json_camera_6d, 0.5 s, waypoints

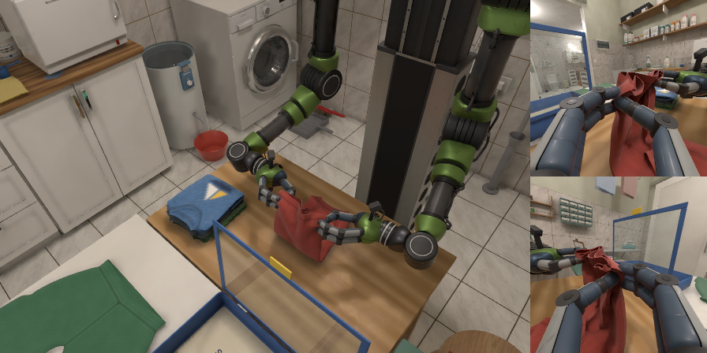R 38 64 1017, 19 56 -80, -98 3 -21, 0, tips 0 -7 141, 12 8 144, -12 8 144. L 141 119 954, -100 -7 -5, 0 -56 83, 0, tips 0 3 140, 12 -6 144, -12 -7 144. Base. Camera 909, -5 -71 -70
{"right": {"position": [0.038, 0.064, 1.017], "rotation": [0.090, -0.825, -0.557, -0.978, 0.034, -0.208], "gripper": 0.000, "thumb": [0.000, -0.007, 0.141], "index": [0.012, 0.008, 0.144], "middle": [-0.012, 0.008, 0.144]}, "left": {"position": [0.141, 0.119, 0.954], "rotation": [0.090, -0.823, -0.561, -0.004, -0.564, 0.826], "gripper": 0.000, "thumb": [0.000, 0.003, 0.140], "index": [0.012, -0.006, 0.144], "middle": [-0.012, -0.007, 0.144]}, "base": [0.000, 0.000, 0.000]}

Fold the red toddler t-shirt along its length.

{"right": {"position": [0.066, 0.043, 1.050], "rotation": [0.248, -0.904, -0.349, -0.905, -0.088, -0.416], "gripper": 0.000, "thumb": [0.000, 0.011, 0.130], "index": [0.012, -0.009, 0.135], "middle": [-0.012, -0.009, 0.136]}, "left": {"position": [0.172, 0.098, 0.987], "rotation": [0.253, -0.901, -0.354, 0.098, -0.340, 0.935], "gripper": 0.000, "thumb": [0.000, -0.014, 0.129], "index": [0.012, 0.010, 0.135], "middle": [-0.012, 0.011, 0.135]}, "base": [0.000, 0.000, 0.000]}
